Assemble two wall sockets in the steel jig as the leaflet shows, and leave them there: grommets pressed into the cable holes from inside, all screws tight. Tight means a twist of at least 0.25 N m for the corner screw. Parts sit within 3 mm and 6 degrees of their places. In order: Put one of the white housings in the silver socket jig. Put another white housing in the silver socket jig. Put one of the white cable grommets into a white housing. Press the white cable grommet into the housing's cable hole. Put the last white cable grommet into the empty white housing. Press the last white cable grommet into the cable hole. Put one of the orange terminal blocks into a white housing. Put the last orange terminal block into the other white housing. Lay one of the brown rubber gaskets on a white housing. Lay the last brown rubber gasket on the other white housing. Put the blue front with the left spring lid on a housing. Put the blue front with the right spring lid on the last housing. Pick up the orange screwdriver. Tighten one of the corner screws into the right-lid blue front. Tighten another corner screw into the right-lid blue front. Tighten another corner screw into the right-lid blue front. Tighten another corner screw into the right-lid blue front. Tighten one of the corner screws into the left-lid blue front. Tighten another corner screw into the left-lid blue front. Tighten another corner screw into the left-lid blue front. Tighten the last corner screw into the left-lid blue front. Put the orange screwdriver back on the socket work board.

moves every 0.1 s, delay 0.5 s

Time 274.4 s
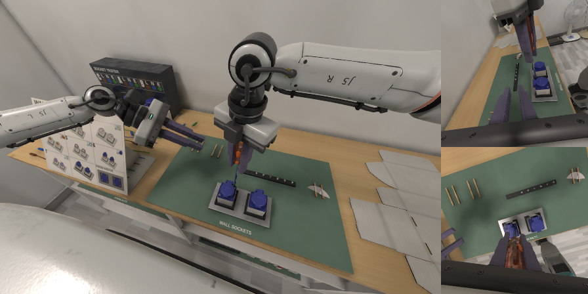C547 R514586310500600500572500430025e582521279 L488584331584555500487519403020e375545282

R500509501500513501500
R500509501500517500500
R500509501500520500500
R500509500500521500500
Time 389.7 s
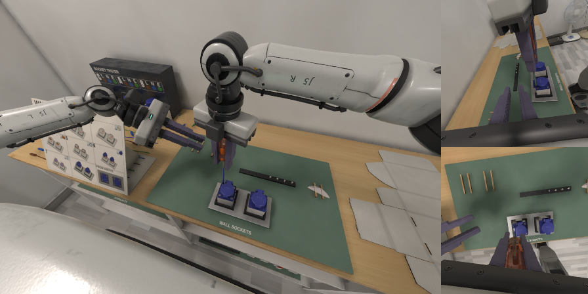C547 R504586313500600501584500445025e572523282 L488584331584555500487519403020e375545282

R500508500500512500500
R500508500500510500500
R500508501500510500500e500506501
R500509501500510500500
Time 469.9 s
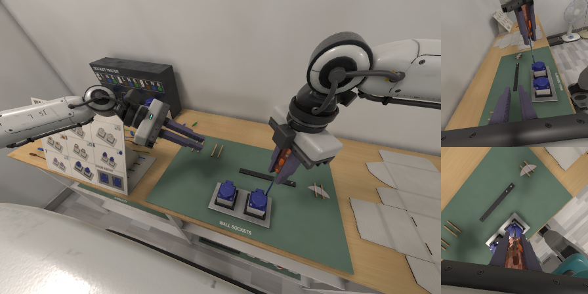C547 R538585302500600500530500405025e604514264 L488584331584555500487519403020e375545282

R500500500500440500500
R500500500500441500500
R501500501500441501500
R501500500500441501500
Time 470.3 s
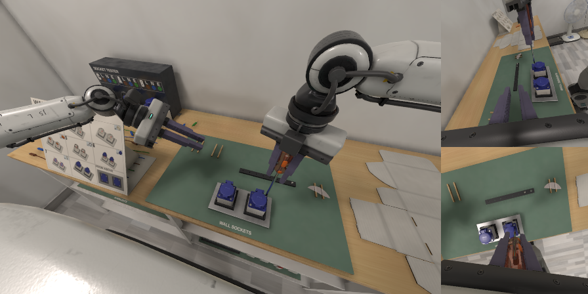C547 R538584301500600500583500445025e604517265 L488584331584555500487519403020e375545282

R500500500500441500500
R500500500500440500500e498503502
R500500501500440500500
R500500501500441500500
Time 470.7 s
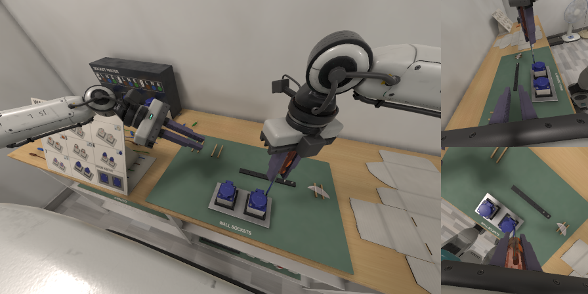C547 R539584301500600500595500531025e605520266 L488584331584555500487519403020e375545282

R500500500500441500500
R500500500500440500500
R500500500500440500500
R499500500500441500500
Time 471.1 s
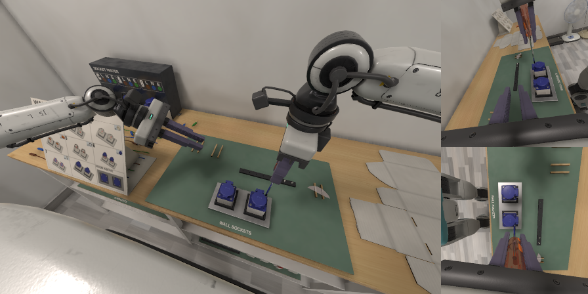C547 R539584302500600500535500594025e605523267 L488584331584555500487519403020e375545282

R499500500500441500500
R500500501500440500500e499502501
R500500500500440500500
R500500500500441500500
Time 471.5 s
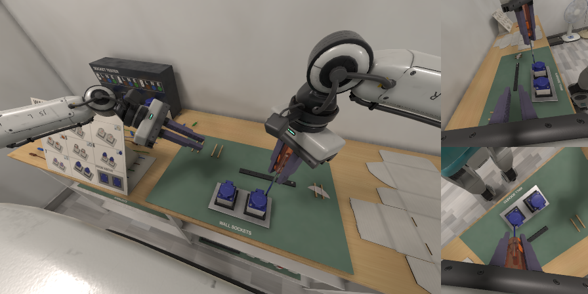C547 R539584302500600500448500585025e605526267 L488584331584555500487519403020e375545282

R500501500500445500500
R499503500500465500500
R500506500500492500500
R500506500500523500500
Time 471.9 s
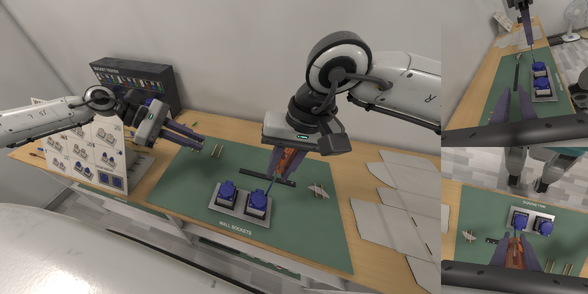C547 R538584302500600500401500512025e604529268 L488584331584555500487519403020e375545282

R501506500500548500500
R502507500499559500500
R502507500499561501500e505497496
R502507500499561501500
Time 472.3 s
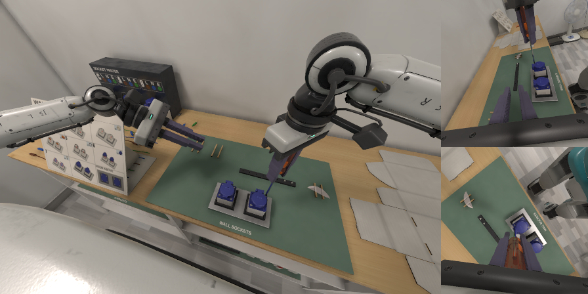C547 R538585302500600500413500451025e604531268 L488584331584555500487519403020e375545282

R502507500499562500500
R501507500499562500500
R501507500499562500500
R501507500499562500500
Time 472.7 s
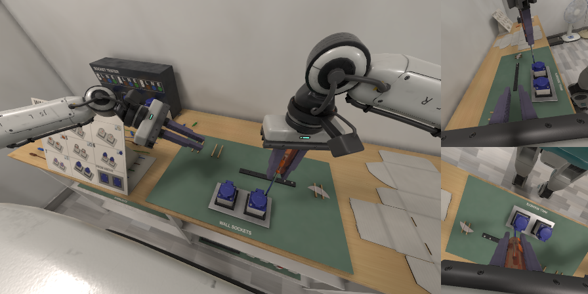C547 R539585302500600500401500517025e604530268 L488584331584555500487519403020e375545282

R501507500499561500500
R501507499499561500500e503496497
R500507499499562500500e501494498
R500507500499562500500e501494498
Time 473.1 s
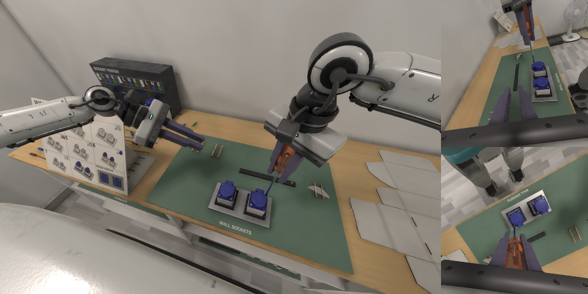C547 R539585302499600500452500587025e605528268 L488584331584555500487519403020e375545282

R500507500499562500500
R500507500499562500500
R500507500499562500500
R500507500499562500500
